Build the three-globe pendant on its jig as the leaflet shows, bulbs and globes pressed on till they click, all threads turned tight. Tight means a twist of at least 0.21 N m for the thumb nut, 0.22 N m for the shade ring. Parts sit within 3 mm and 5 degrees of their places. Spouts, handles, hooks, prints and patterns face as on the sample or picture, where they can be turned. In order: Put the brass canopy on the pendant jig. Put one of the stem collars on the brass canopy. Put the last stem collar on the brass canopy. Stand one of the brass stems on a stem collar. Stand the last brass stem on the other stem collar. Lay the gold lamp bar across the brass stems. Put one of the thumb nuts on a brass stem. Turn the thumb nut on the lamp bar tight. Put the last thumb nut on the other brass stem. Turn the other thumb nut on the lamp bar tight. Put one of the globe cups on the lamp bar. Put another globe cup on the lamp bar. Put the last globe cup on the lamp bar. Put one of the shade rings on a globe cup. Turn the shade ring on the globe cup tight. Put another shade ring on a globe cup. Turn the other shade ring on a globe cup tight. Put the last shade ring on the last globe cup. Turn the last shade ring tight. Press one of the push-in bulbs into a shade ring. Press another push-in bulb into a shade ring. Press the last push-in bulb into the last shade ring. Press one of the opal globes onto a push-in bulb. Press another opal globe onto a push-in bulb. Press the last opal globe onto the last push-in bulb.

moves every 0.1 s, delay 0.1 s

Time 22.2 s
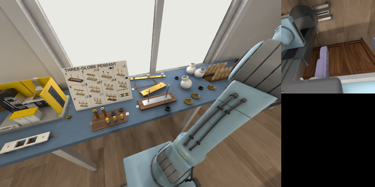C544 R626551334500600500595500531072e563526288

hold
R498499501
R495499503
R487504510
R477512518
R466520526
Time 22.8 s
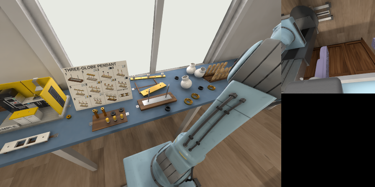C544 R622553337500600500595500531072e560525288

R459527530
R457531533
R457531533500501500500
R456532533500506500500
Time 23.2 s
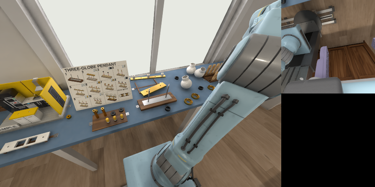C544 R605565350500600500595500531072e552523288

R456532532501512500500
R457532532501517500500
R458532532500520500493
R457533532500523500500
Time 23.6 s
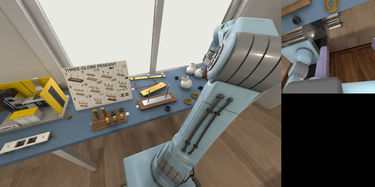C544 R586579365500600500599500512072e549523293

R457533532500525500500
R457533532501525500500
R458533533501526500500
R457533532501527501500
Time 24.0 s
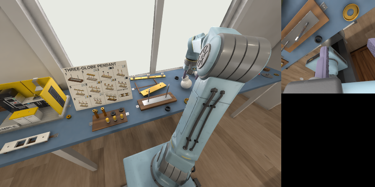C544 R567593379500600501597500476065e547526303

R457534532500527501500
R458534532500526501500e494515534
R458534532500525500500e492517535
R459535531501524500500
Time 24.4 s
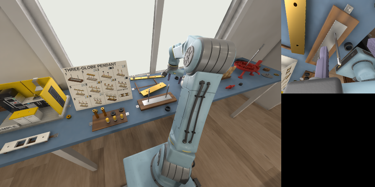C544 R549608393500600500580500440065e544532317

R458535531501522501500
R462534529500519501500
R465533527500515500500
R473527520500510500500
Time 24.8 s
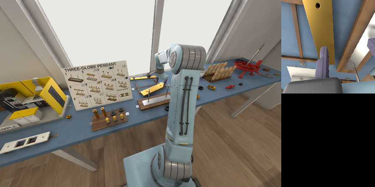C544 R531623406500600500558501419065e536542332

R483519512
R493510506
hold
hold
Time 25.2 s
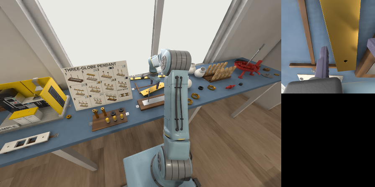C544 R525630411500600501553501415065e534546337

hold
R500501500
R501504499
R501508499
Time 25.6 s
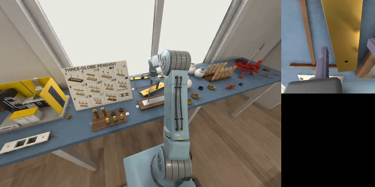C544 R525631411500600501554501416065e534546337

R501515499
R500520500
R500517500
R500510500
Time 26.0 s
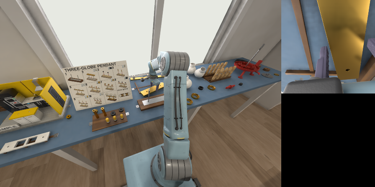C544 R525638411500600501553501416065e534548339

R501505498
R502502497
hold
hold
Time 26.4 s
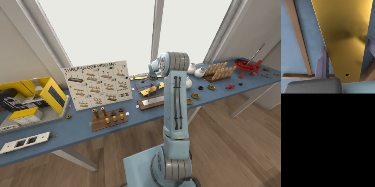C544 R526639410500600501553501416065e534548340

R500500500500500500471
hold
hold
hold
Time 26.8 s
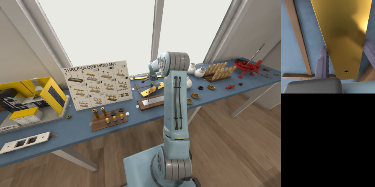C544 R526639410500600501553501416056e534548339

hold
hold
hold
hold
R500492500
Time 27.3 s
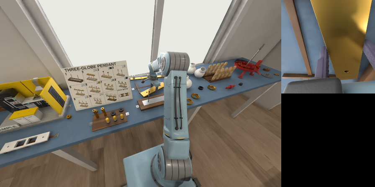C544 R526639410500600501553501415055e534548339

R500481500
R501463497500502500500
R501449493500505500500
R502441483499508499500
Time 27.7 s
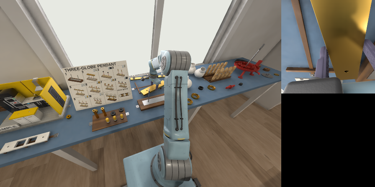C544 R526628409500600501552501414055e534543333

R504441474499509499500
R506446464500510500500e503471457
R507453456500511500500
R508469452499509500500
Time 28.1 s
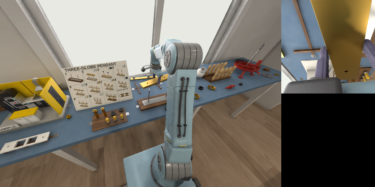C544 R528604397500600501539501408055e534530315

R507486453499506500500
R506501465499504500500
R503509480
R501509493
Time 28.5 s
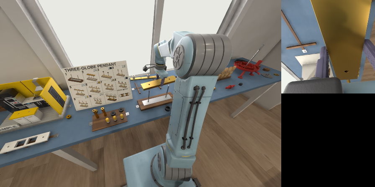C544 R530600380500600501531501405055e534525301

hold
hold
R500500500
hold
hold
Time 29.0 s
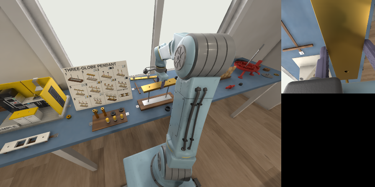C544 R530601379500600500531500405055e534525301

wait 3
R500496500499500501500
R500493500499500503500
R500495500499500504500
R500499499499500504500
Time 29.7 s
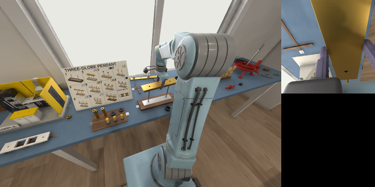C544 R530600379497600500531501405055e535525301

hold
hold
hold
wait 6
R500503500
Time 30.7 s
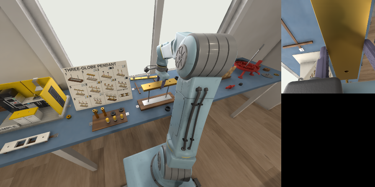C544 R530600379494600499531501405055e535525301

R500507500
R500510501
R500511500
R500511500
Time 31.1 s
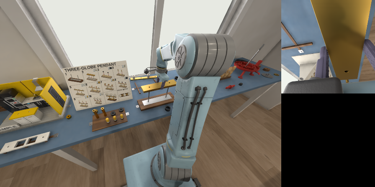C544 R530604379494600499531501405055e535525303

R500510500
R500506500
hold
hold
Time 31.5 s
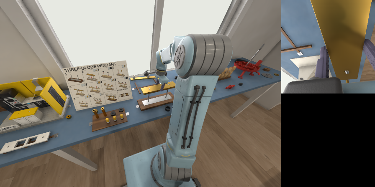C544 R530607379494600499531501405055e535525304

hold
R500505500
R500512500
R500522500
R500531500
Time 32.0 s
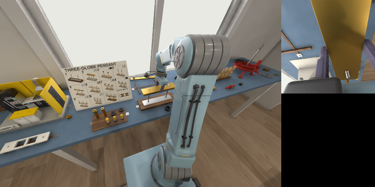C544 R530613379494600499531501405055e535526306

R500536500
R500537500
R500534500
R500531500
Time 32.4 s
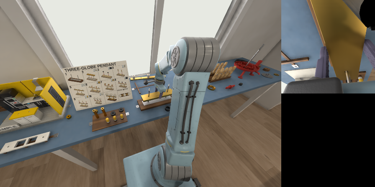C544 R530629379494600499531501405056e535530313

R500521500
R500512500
hold
R500501500
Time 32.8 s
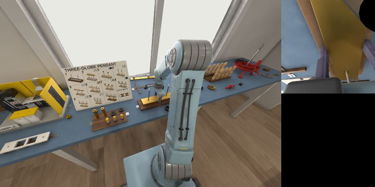C544 R530635379495600499531501405055e535532317

hold
hold
R499500500500500501510
hold
hold
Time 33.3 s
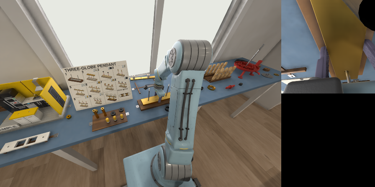C544 R530635379494600499531501405064e535532317

hold
hold
R500500502
R500500503
R500500503500500499500
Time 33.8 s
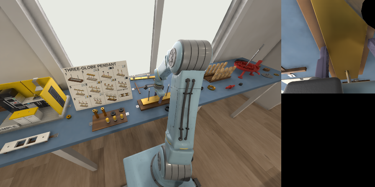C544 R530635379494600499531501405066e535532318

hold
hold
hold
R500493500
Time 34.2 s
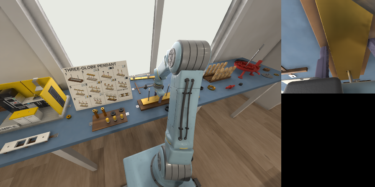C544 R530635380495600499531501405066e535532318

R499484499
R494472497499498502500
R485463494497495503500
R471462488495493504500
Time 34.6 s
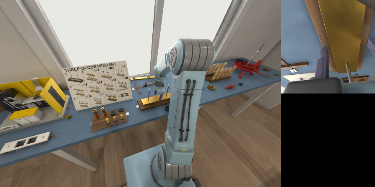C544 R528626379493600498533500405066e535529312

R457467483494491506500
R449475479493489508500e495496490
R445483477492488509500
R444491477492488509500
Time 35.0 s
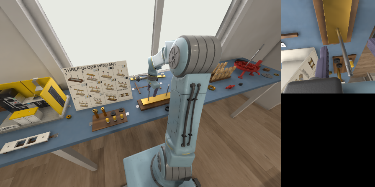C544 R509613371484598487546496411066e532527307

R441497477493488510478
R442504477493488511500
R444511477493488511500
R446519479494489511500
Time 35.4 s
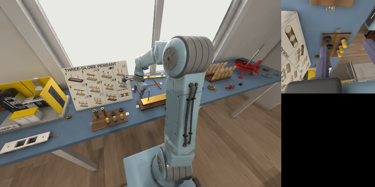C544 R484613362474593473562495422047e527529311

R450525480495491510500
R459531484496492508500
R469533488497494507500
R482529493499497505500e495513521
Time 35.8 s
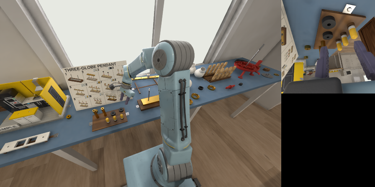C544 R464624354466586462573499431044e521535321

R492520497500499502500e499509514
R498509499
R500503500
hold
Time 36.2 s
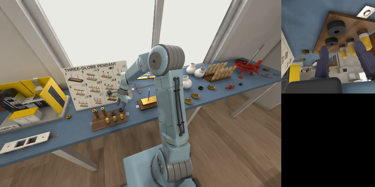C544 R460632352464585461574500433044e520537324

hold
R500504501
R500508501
R500514500499500500500
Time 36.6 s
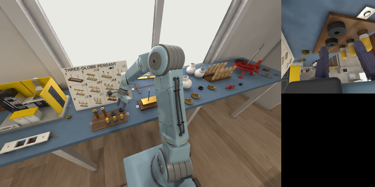C544 R460633353464585462574500433044e520538326

R500517500
R500515500
R500510500
R501505499
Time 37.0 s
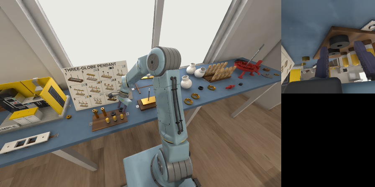C544 R461639353464585461574500433044e519540329

R502502498
hold
hold
R500499500500500500471
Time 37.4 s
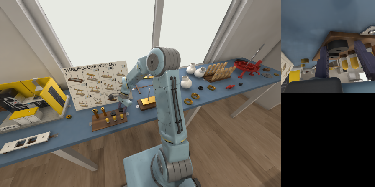C544 R461640352464585461574500433044e520540329

hold
hold
hold
hold
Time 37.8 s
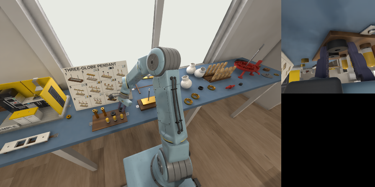C544 R461640352464585461574500433032e520540329

hold
hold
hold
hold
R503494503
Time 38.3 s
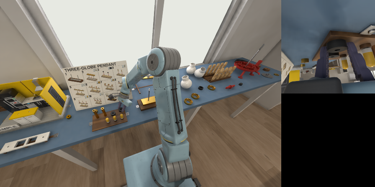C544 R461640352464585461574500433031e520540329

R507486506
R515474510
R523464514
R531457515
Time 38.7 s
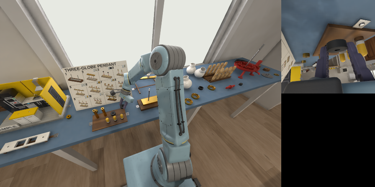C544 R467629356464585461574500433031e524536324

R536455515
R540456515
R543459515
R547462515
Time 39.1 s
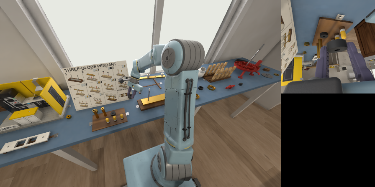C544 R484610363464585461574500432031e532531315

R549466515
R551470516
R553474516
R556480517
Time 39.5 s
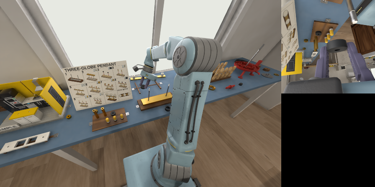C544 R507596369464585461574500433031e539529312

R558487517e524506508
R559495517
R558502516
R552511515
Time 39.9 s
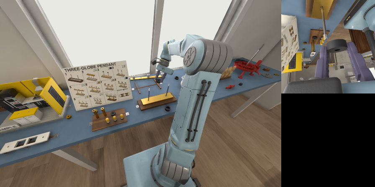C544 R532593376464585461574500433031e549533316

R545517513
R530517508
R516514504
R505508501
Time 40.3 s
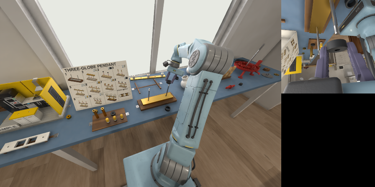C544 R546600380464585461574500433031e555537321

hold
R500500500
hold
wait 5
R500503500
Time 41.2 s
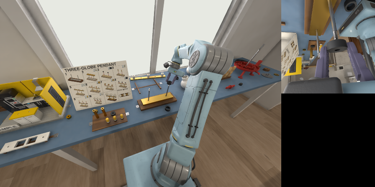C544 R546601380464585461574500433031e556537321

R501506500
R501509500
R500512500
R500512500
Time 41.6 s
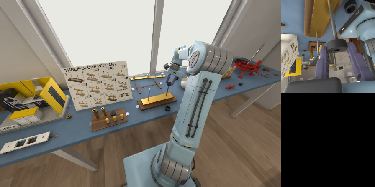C544 R546604380464585461574500433031e556538322

R500511500
R500506500
hold
hold
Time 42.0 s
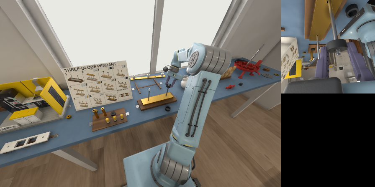C544 R547607380464585461574500433031e556538323

hold
R500507500
R500516500
R500529500
R500538500
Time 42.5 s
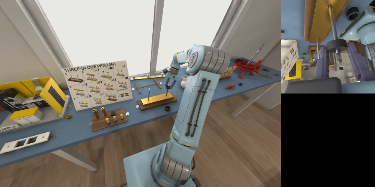C544 R547614380464585461574500433031e557540325

R500541501
R500537501e508512513
R499527500
R499517500
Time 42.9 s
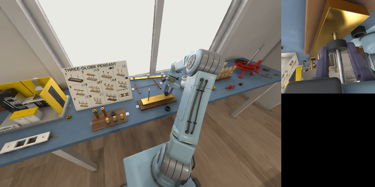C544 R547630380464585461574500433031e559545330

R499507500
R499502500500500501500
hold
hold
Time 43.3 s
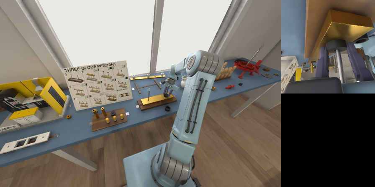C544 R547632380464585461574500433031e560545331

R499500500500500500511
hold
hold
hold
R500500501
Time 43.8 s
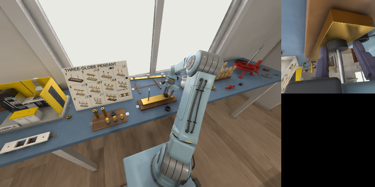C544 R546632380464585461574500433042e560545331

R499500502
R498500502
hold
hold
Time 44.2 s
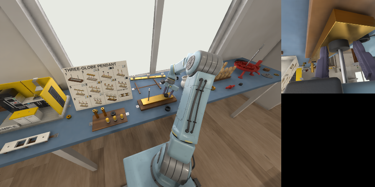C544 R546632381464585461574500433042e559546332

hold
R500492500
R500483500
R500471500
R497462497
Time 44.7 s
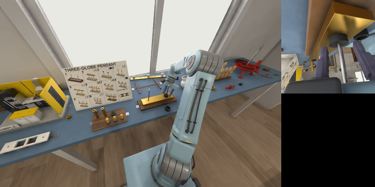C544 R546627381464585461574500433042e558543329

R488459487500498500500
R477462477500497500500
R466468469500497500500
R459474465500496500500
